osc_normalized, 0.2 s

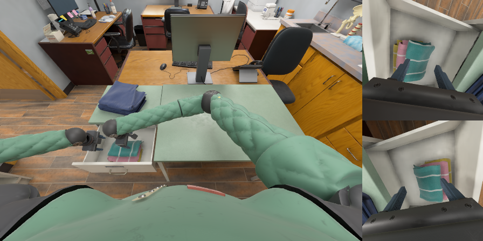R 478 336 810, 19 1 -98, -98 -1 -19, 88. L 457 508 802, 27 0 -96, 96 1 27, 63. Base. Head 0 54. Camera 133 9 1515, 58 -1 -82, 0 -100 1

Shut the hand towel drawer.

[0.052, -0.064, 0.161, 0.001, 0.034, 0.002, -0.60, -0.023, -0.001, 0.125, -0.003, -0.009, -0.004, -0.04, 0.000, 0.000, 0.000, 0.000, 0.000]
